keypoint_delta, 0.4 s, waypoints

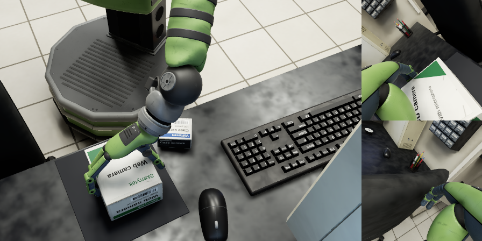R -583 571 606, 0 100 0, -48 0 -88, 118, tips 15 -28 141, 23 110 144, 6 110 144. L -92 765 391, -1 98 -19, 90 9 42, 118, tips 15 33 138, 23 -112 142, 6 -111 143. Camera 820, 2 82 58, 100 -2 0

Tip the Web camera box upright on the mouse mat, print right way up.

R500500500500500500500500500 L501499501490498495510500505t500488504i499515504m500514502
